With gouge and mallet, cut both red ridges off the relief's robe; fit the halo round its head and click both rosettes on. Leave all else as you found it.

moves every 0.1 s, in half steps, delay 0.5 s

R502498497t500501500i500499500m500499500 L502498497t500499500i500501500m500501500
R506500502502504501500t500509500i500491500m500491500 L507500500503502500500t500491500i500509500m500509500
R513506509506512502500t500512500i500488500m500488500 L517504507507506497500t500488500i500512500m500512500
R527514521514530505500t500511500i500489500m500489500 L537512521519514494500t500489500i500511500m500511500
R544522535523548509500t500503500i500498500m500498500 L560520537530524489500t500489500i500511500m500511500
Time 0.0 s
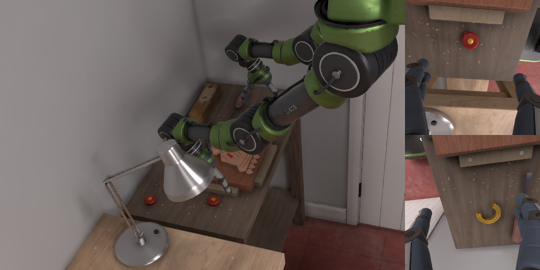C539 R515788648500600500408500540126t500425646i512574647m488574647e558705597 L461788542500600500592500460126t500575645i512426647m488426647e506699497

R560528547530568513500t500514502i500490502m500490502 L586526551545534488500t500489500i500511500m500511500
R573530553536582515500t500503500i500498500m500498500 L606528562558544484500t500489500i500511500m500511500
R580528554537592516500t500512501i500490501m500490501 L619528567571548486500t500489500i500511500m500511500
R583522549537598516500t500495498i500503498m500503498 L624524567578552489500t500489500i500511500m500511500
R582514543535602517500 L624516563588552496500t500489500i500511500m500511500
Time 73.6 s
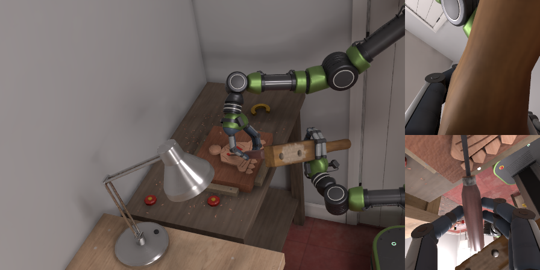C539 R499784571533584457579500561022t500481645i512520645m488520646e580742611 L548768570498430571448562559000t500501642i512498644m488493642e643780507

R501496506 L548452456500446552500
R501498506 L521478483499480519500
L486508517498526482500
R500500503 L457540555498568447500
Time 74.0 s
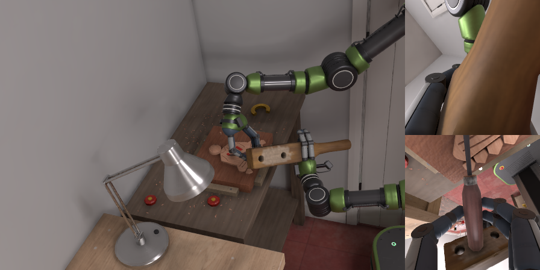C539 R498785570533584457580500561022t500481645i512520645m488520646e580742611 L544773574499431572470569566000t500501642i512498644m488493642e633779508

L449552572497584434500
R500500503 L478522536496540471500
L514478483495478521500
L546462459496448548500
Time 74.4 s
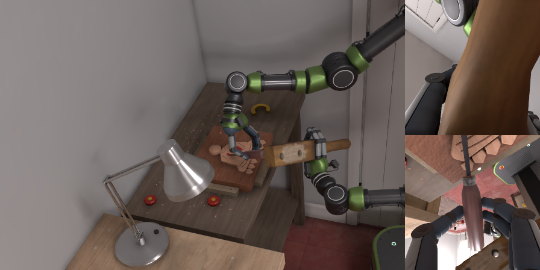C539 R498784571533584457579500561022t500481645i512520645m488520646e580741611 L548768570498430571449562560000t500501642i512498644m488493642e642780507

R503498507 L552446451500438559500
L533466470499464533500
L499494502500506497500
R500500503 L466528542499552460500
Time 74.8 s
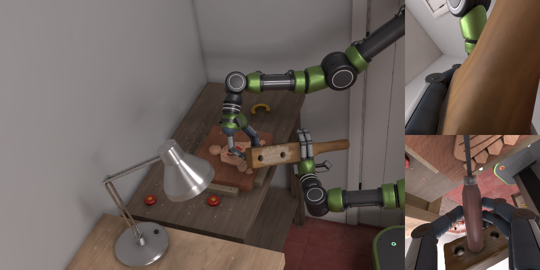C539 R498784570533584457580499561022t500481645i512520645m488520646e580741611 L543773575499431572473570567000t500501642i512498644m488492642e631779509

L447554573498586433500
L465538554496562453500
L500494503494504501500
L537464465495456538500
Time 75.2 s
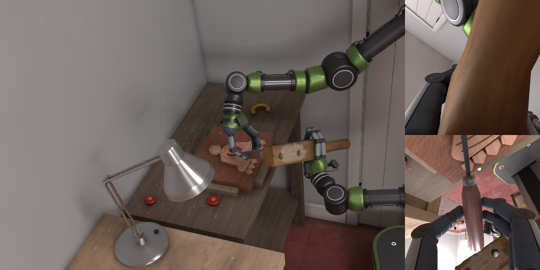C539 R498784571533584457579500561022t500481645i512520645m488520646e580741611 L548768570497430571446561558000t500501642i512498644m488493642e643780507

L551450452499440558500
R503498507 L543456459499450546500
L514484488499490512500
R500500503 L480514525498534474500
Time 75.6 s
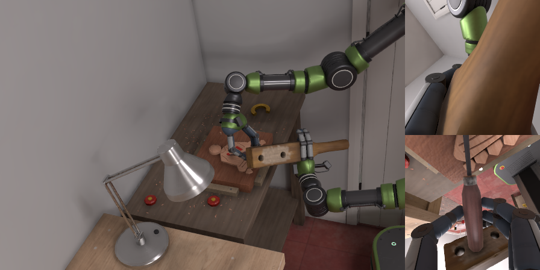C539 R497784570533584457580500561022t500481645i512520645m488519645e580741611 L542773576500430571477569568000t500501642i512499644m488491642e628778510

R500500500 L454544563497574442500
R499500502 L455548568496578439500
L484514526495528479500
L521472473496470527500
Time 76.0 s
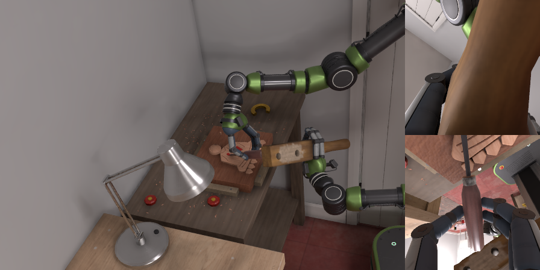C539 R498784571533584456579500561022t500481645i512520645m488520646e580741611 L548768570497430572445561557000t500501642i512498644m488493642e642780507

L548458456498446552500
R503496507 L551448452500440556500
R503498507 L527472475500472527500
L493502510500516490500
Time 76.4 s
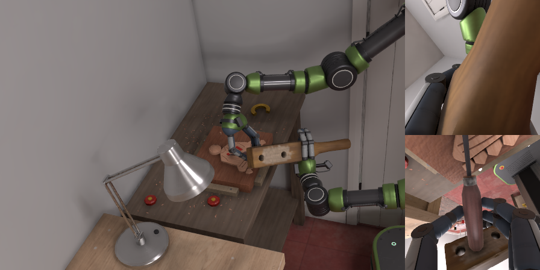C539 R497784570533584457580500561022t500481645i512520645m488519645e580741611 L542773576501429571478569569000t500501642i512499644m488491642e629779509

R500500503 L461534548499560453500
L448554574497586432500
L471530545496552461500
R502500504 L507486493495490511500
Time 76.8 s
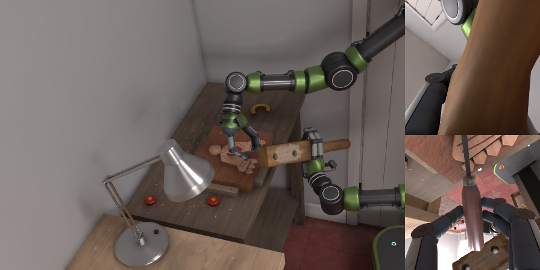C539 R498784571533584457580500561022t500481645i512520645m488520646e580741611 L548768570497430572445561557000t500501642i512498644m488493642e643780507

L542464461496452544500
R504498505 L552448451499438560500
R503498507 L538460463498458540500
L506488495498498506500
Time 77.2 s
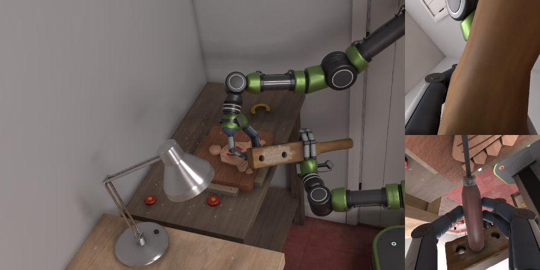C539 R498784571533584457580500561022t500481645i512520645m488520646e580741611 L542773576501429570477568570000t500501642i512499644m488492642e631779509

R500500503 L471522534499544467500
L450550568498580437500
L459544562496570443500
L492504514495516489500
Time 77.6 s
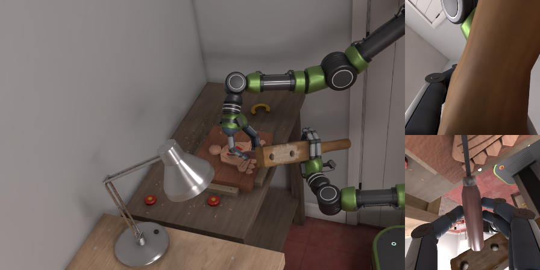C539 R498784571533584456580500561022t500481645i512520645m488520646e580741611 L548768571498430572446561558000t500501642i512498644m488493642e643780507

L524470473495468528500
R505500503 L530468472500468534500
R503498507 L519470479500478524500
L512484489499490512500
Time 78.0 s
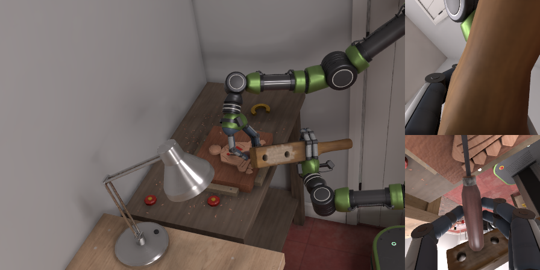C539 R498784571533584457579500561022t500481645i512520645m488520646e580741611 L543773576501429570473568568000t500501642i512498644m488493642e633779508

hold
R500500503
hold
L508492499498496506500
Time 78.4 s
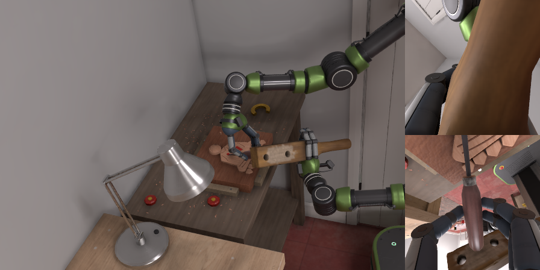C539 R498784571533584456580500561022t500481645i512520645m488520646e580741611 L544771573499430572460566564000t500501642i512498644m488493642e635779508

L524484487499476522500
R503498502 L529482483500466527500
L510494497500488510500
L482514526498526482500
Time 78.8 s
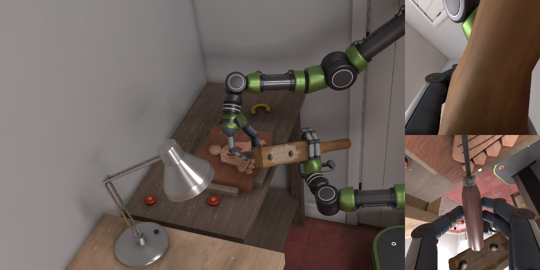C539 R498784571533584457579500561022t500481645i512520645m488520646e580741611 L545770572499430571457565563000t500501642i512498644m488493642e637780508

L456540559497568449500
R500500503 L450550575496584436500
R500500503 L476520534496540471500
L514478480496478519500
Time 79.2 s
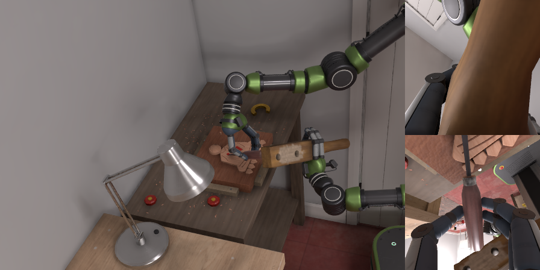C539 R498784571533584457580500561022t500481645i512520645m488520646e580741611 L548768570497429570445560558000t500501642i512498644m488493642e643780507

L543462459498448548500
R501498506 L552448451501438557500
R500498507 L533468470499466533500
R501498506 L500496500498508496500
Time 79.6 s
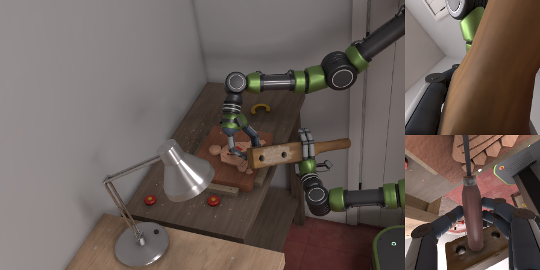C539 R497784571533584457580500560022t500481645i512520645m488519645e579741611 L541773576500429570477568569000t500501642i512499644m488491642e628778510

R500500503 L466528542497554459500
L446552574497586434500
L464534555496562453500
L500494503494502501500
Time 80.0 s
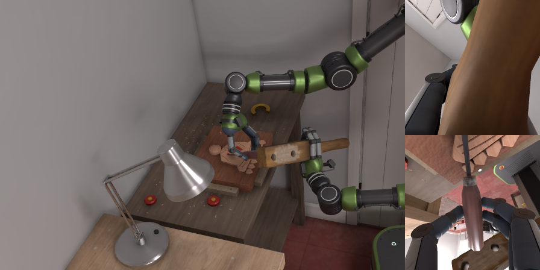C539 R498784571534584456580500561022t500481645i512520645m488520646e580741611 L547769572497429570447560559000t500501642i512498644m488493642e639780507

R508502503 L536466466495456538500
R504498505 L551452452500440556500
R503498507 L543458459499452546500
L514484488499490512500
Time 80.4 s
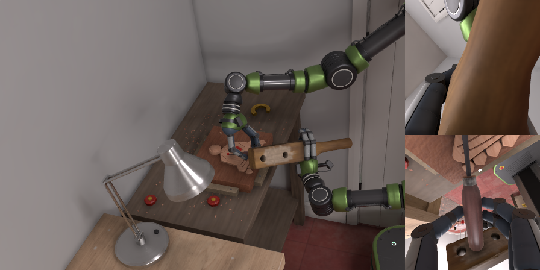C539 R497784571533584457580500560022t500481645i512520645m488519645e579740611 L541773577501428569477567570000t500501642i512499644m488491642e627778510

R502500504 L479514527498536474500
Ri500481493 L454542563499574443500
L455546568495578441500
L486512524497528480500
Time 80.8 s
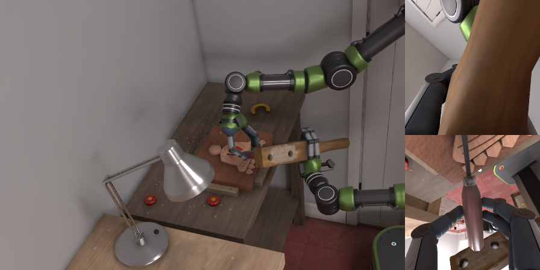C539 R498784571533584456580500561022t500481645i512519645m488520646e580741612 L547769572497429571447561559000t500501642i512498644m488493642e641780507

R505500503 L523474474496470527500
L547460457499446550500
R501498506 L549450454501440554500
L527472475499472526500
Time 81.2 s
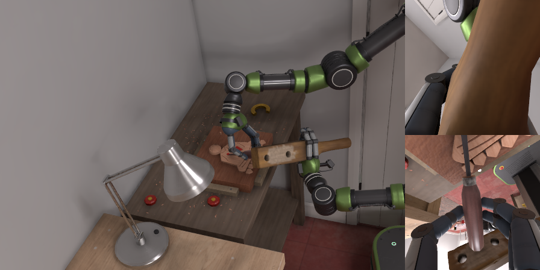C539 R497784571533584456580500561022t500481645i512520645m488519645e579741612 L542773577501428569475567570000t500501642i512498644m488492642e628778510

L493500510500516490500
R500500503 L461532548498562454500
R502500501 L447552575495588433500
R500500503 L471528545495552462500
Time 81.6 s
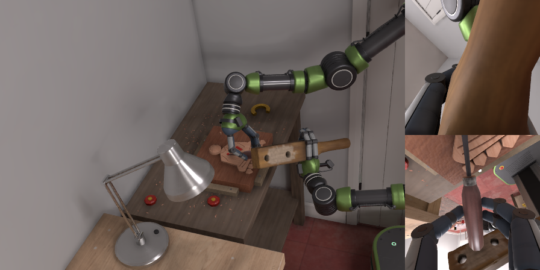C539 R497784571534584456580500561022t500481645i512520645m488520646e580741612 L545770573498429571455564563000t500501642i512498644m488493642e635779508

L507486493495490511500
L531472470497464532500
R504498505 L525466471500468534500
R503498507 L506488499501502506500
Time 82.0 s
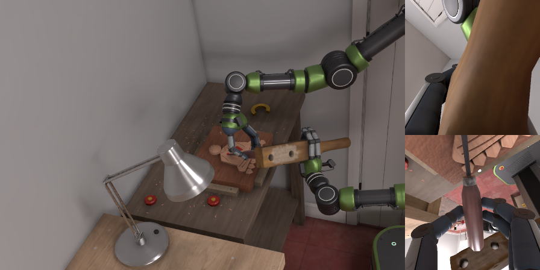C539 R497784571533584457579500561022t500481645i512520645m488520646e579740612 L543773576500428569471566569000t500501642i512498644m488493642e630779509

L481524538499548467500
R500500503 L473530545499554460500
L496502509498508496500
L525472471497464529500
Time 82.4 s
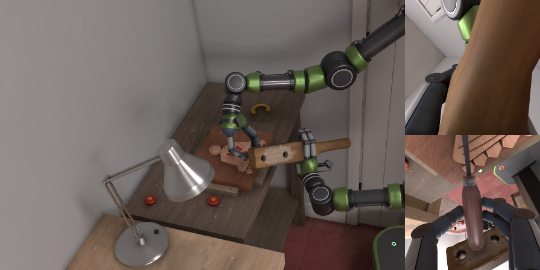C539 R497784571533584456580500561022t500481645i512520645m488520646e579741612 L544771574498429571460565564000t500501642i512498644m488493642e635779508

R505500503 L531468470499464536500
R503496507 L516476487500486517500
L490512528498532479500
L470534553498562454500
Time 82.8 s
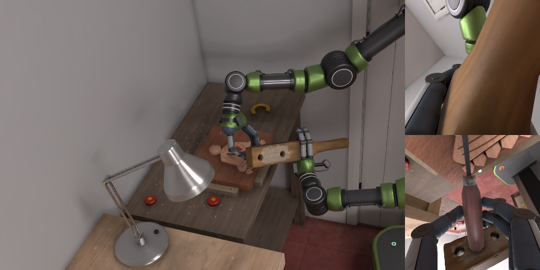C539 R497784571533584457580500561022t500481645i512520645m488520646e579740612 L541773576499429571475569568000t500501642i512498644m488492642e628778509

R500500503 L483516527498532479500
L514480480498476520500
R506504502 L533472467497462535500
R504498505 L524470476
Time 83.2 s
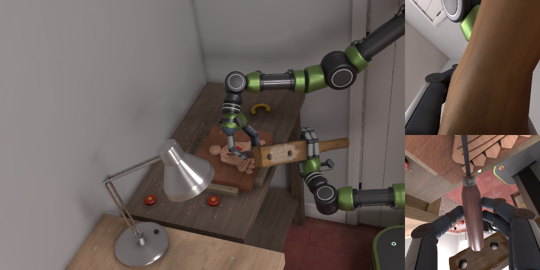C539 R498784572533584457580500561022t500481645i512519645m488520646e579741612 L544771574499429570461565565000t500501642i512498644m488493642e634779508

R503498507 L500498510499514494500
L473532549498558457500
R499500502 L475526543498548464500
L500494500497498505500
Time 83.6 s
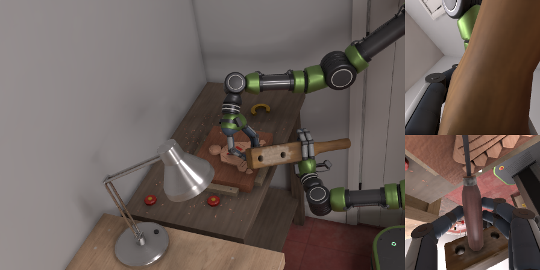C539 R497785571534584457580500561022t500481645i512520645m488520646e579741612 L543772575498429571463566565000t500501642i512498644m488493642e634779508

R503502502 L529470469497462532500
L530466472500466534500
R503496507 L512484494500494510500
L484520533498540472500
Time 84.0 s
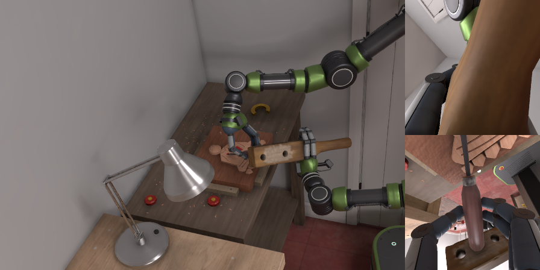C539 R497784572533584457580500561022t500481645i512520645m488519646e579740612 L541773577501428570477568570000t500501642i512499644m488492642e627778510

L470534550497560456500
R499500502 L489508519498522486500
R500500503 L519474477496470527500
L532470469499462536500
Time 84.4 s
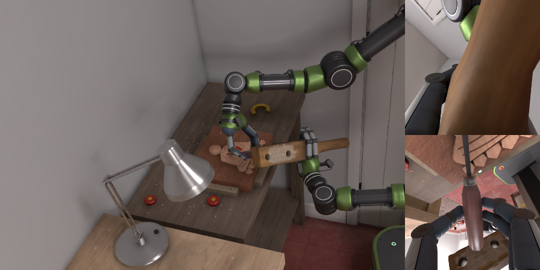C539 R497784572533584457580500561022t500481645i512520645m488520646e579741612 L545770574498429570457564564000t500501642i512498644m488493642e636780508

R503496507 L524468476
hold
L506492495498496506500
R500500503
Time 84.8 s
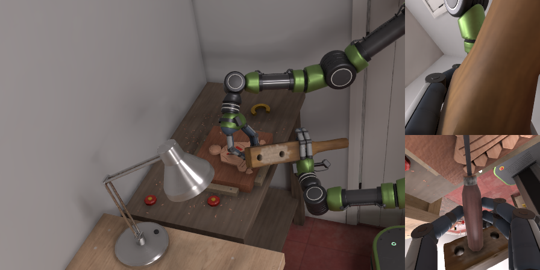C539 R497785571533584457580499561022t500481645i512520645m488520646e579740612 L542773576499429571474569568000t500501642i512498644m488492642e628778510

hold
hold
hold
L499500504496506495500
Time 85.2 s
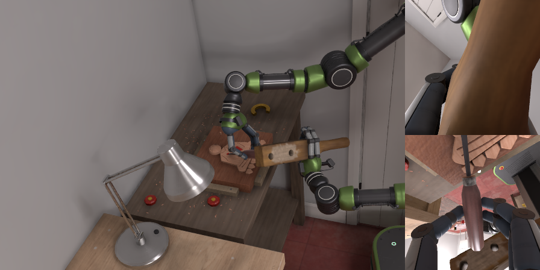C539 R497784572533584457580500561022t500481645i512520645m488520646e579740612 L545769573499429570455563563000t500501642i512498644m488493642e637780508

R503498502 L482520529495536472500
L465542556494566449500
L478524538495542469500
R500500503 L509486491495486514500
L532470469497460535500
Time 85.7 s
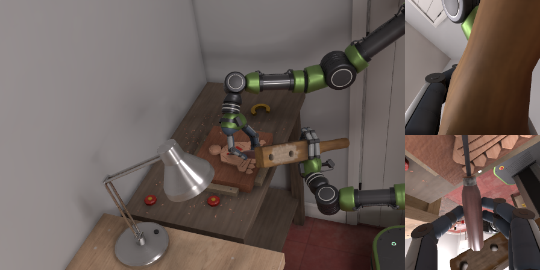C539 R497785572533584457580500561022t500481645i512520645m488520646e579740612 L545770573498429570455563563000t500501642i512498644m488493642e637780508

R501498506 L527466472500468534500
L504490501500504503500
R501498506 L476526542498550464500
R500500503 L471532548497556459500
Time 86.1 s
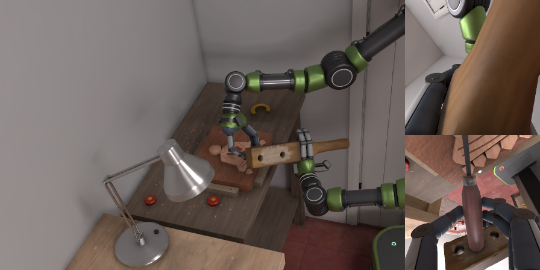C539 R497784571533584457580500561022t500481645i512520645m488519646e579740612 L541773576499430571476569568000t500501642i512498644m488491642e630779509

L495502511496510495500
L525472471497464529500
L531468470499464536500
R503496507 L516476487500486517500
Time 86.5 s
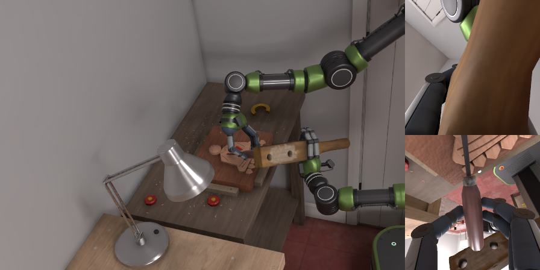C539 R497784572533584457580500561022t500481645i512520645m488520646e579740612 L544771574499429571461565565000t500501642i512498644m488493642e632779509

L489512526498532479500
L470534553499562453500
R499500502 L483516527498530479500
L514480480498478520500
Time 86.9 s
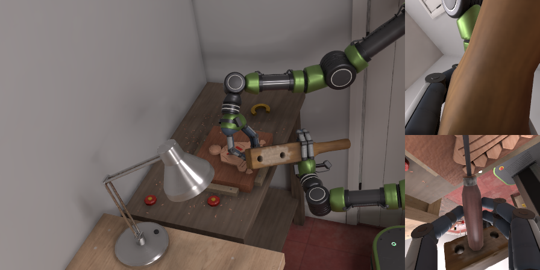C539 R497785571534584457580499561022t500481645i512520645m488520646e579740612 L543772575498430571464567565000t500501642i512498644m488493642e635779508

L532470469497462535500
R501496506
L500498510499512494500
L474532548498556457500
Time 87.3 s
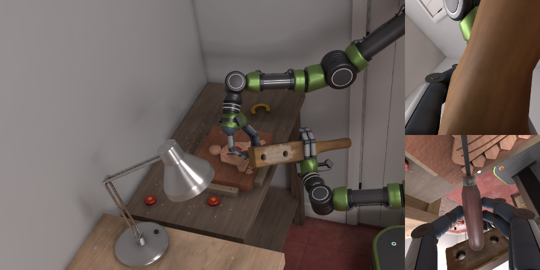C539 R497784572533584457580500561022t500481645i512520645m488519646e579740612 L541773577501429570477568570000t500501642i512499644m488492642e627778510

R500500503 L475528543498548464500
L500494500497498505500
Rt500526487i500481493m500481493 L529468469495460535500
R509492494 L535464464497464535500
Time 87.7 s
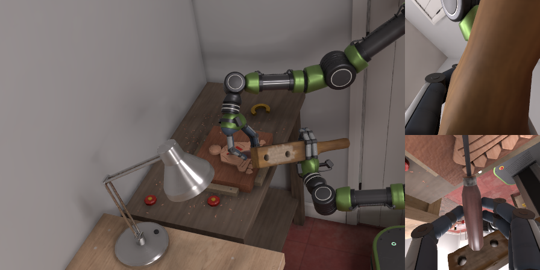C539 R497785572533584457580500561022t500481645i512520645m488520646e579740612 L544770574498429571458565563000t500501642i512498644m488493642e636779508

R506494502 L515482489498494510500
L483520532498540472500
R497500505 L466536552497558456500
L486510520498520486500
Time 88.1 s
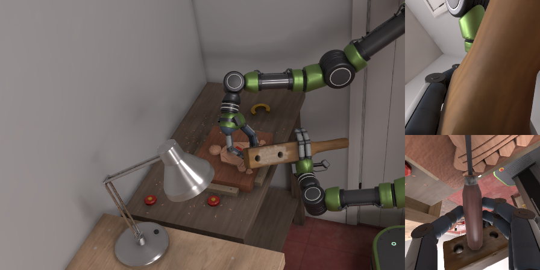C539 R496785573533584457580499560022t500481645i512520645m488520646e579740612 L541774577499430571472568567000t500501642i512498644m488492642e632779509

R500496500498500499500 L520474475498468528500
R510494492 L536464462498458538500
R508492499 L530466467
L516480484498486513500
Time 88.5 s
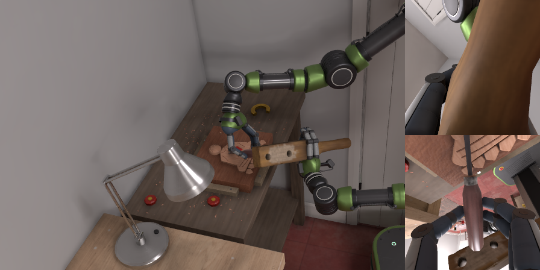C539 R497785572533584457580500561022t500482644i512520646m488520646e579740612 L543772576500429571470567568000t500501642i512498644m488493642e628778510

hold
L500496500498498503500
hold
L504496501
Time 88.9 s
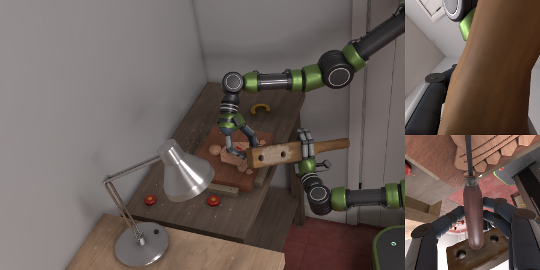C539 R496785573534584457580500561022t500482644i512521646m488521646e579740612 L544771574499429571460565564000t500500642i512498644m488493642e636780508

hold
L506494502
R504488501 L510492502498496503500
R502476504502500501500 L521488505497492505500
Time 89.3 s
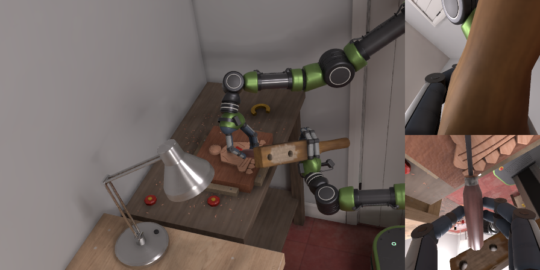C539 R496785573534583456580499561022t500482644i512521646m488521646e578739612 L544770573498429571455564563000t500500642i512498644m488493642e637780508

R502464518509500509500 L543480505496486509500
R502458536517498514500 L563470508496480512500
R507468563528498522500 L585462508495476514500
R511482586537498528500 L596454509495476514500
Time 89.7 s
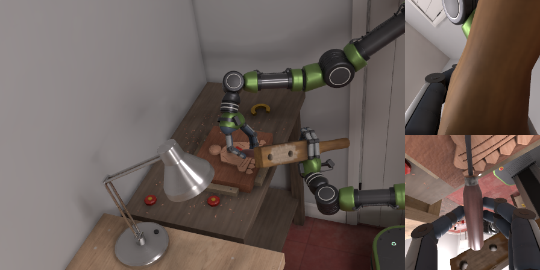C539 R496785573534584456580500561022t500482644i512521646m488521646e578739612 L545770573498429570455564563000t500500642i512498644m488493642e637780508

R516504606543498533500 L596454506495478511500
R520518614546496535500 L590456504495480511500
R523524614545496534500 L571464503
R524522605541494532500 L552472502495490507500
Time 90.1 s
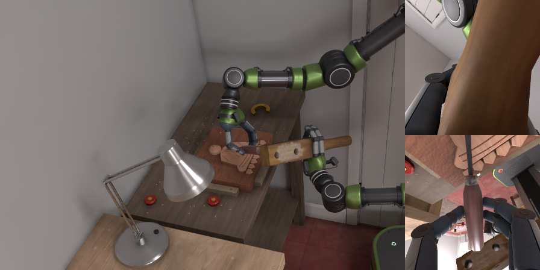C539 R495780576530587461579500561022t500482644i512521646m488521646e580741613 L550767574495429571448562559000t500500642i512498644m488493642e648780505

R522516584532496525500 L530482502
R517510559523496516500
R512506535513498509500
hold
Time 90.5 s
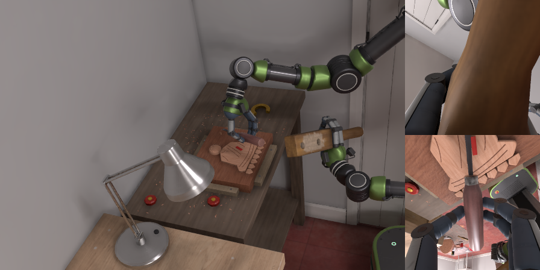C539 R497781593514597482578501562022t500482644i512521646m488521646e588751616 L565761575490430571438560551000t500500642i512498644m488493642e664777500

hold
hold
hold
hold
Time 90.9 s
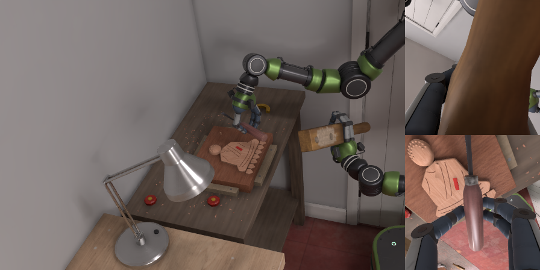C539 R499784605502600497577501564022t500482644i512521646m488521646e594756617 L569759575489430571436559549000t500500642i512498644m488493642e668776498

hold
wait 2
R502496497
Li500517492m500504499
hold
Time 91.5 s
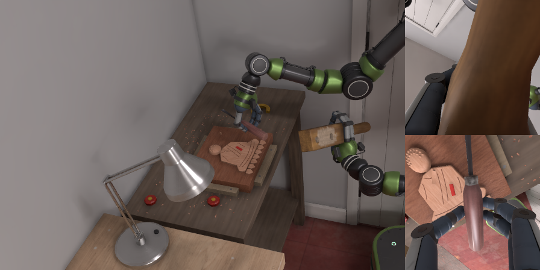C539 R500785607500600500577500564022t500482644i512521646m488521646e595758617 L569759575489430571436559549000t500500642i512498644m488493642e668776498

R503498500
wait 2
R509492480492500494500 L503504495497502498500
R518486457482498487500 L502510490498504496500
R528478425471496479500 L502512490498504496500
R535474402462494474500 L503506492
R540472387456492469500
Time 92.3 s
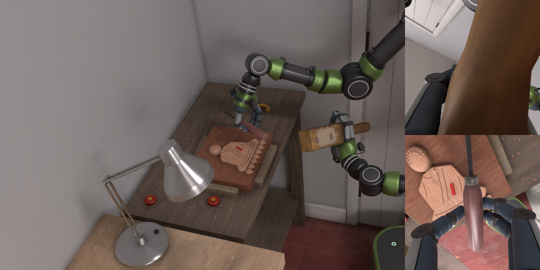C539 R500785607500600500577500564022t500482644i512521646m488521646e595758617 L569759575489430571436559549000t500500642i512498644m488492642e668776498

R547474381454492465500
R548482387454494461500
R545492402457496460500 L503496502
R532508434467498467500
